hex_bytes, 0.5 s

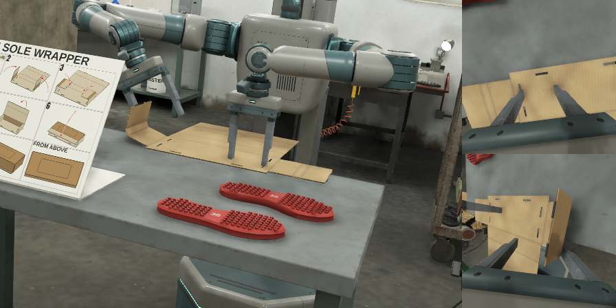R -149 406 1696, 50 85 -16, -81 52 27, 111. L 96 443 1536, 0 100 0, -95 0 32, 80. Base. Camera 1278, 3 27 96, 99 -12 0

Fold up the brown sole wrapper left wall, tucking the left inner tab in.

8065F87899578077FF2378047FD803800800800608800800800
